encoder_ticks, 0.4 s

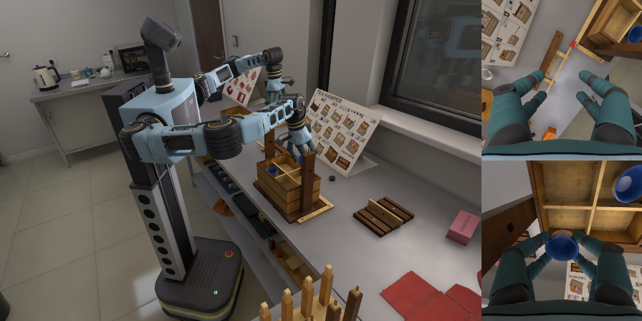R joints 97 9 -95 75 87 -82 -66, 546 16 197, 21 2 -98, -65 75 -13, 29, tips 18 -22 130, 19 23 131, -19 23 131, -19 -23 131. L joints 98 76 -77 118 -80 99 -66, 413 300 278, 10 -8 -99, -34 -94 4, 49, tips 19 32 131, 19 -32 131, -19 -32 131, -19 32 131. Torso joints 720. Base. Camera 575 -839 753, -25 80 -54, 97 25 -9
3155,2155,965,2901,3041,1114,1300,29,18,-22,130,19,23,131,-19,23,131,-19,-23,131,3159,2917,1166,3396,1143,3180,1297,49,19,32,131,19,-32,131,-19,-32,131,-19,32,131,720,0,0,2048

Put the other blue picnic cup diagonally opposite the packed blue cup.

3129,2159,948,2912,3018,1147,1311,14,18,-14,128,21,9,127,-17,9,127,-17,-8,126,3159,2918,1167,3396,1144,3180,1296,49,19,32,131,19,-33,131,-19,-33,131,-19,33,131,720,0,0,2048
